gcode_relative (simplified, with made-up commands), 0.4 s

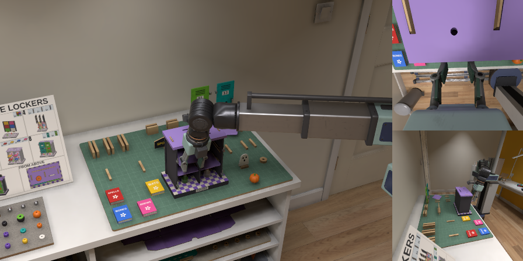R 485 664 141, 26 0 -97, -1 -100 0, 44. Base. Camera -616 1138 1095, 75 -33 -57, -39 -92 1

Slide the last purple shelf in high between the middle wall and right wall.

G91 G1 X11.5 Y-0.9 Z0.1
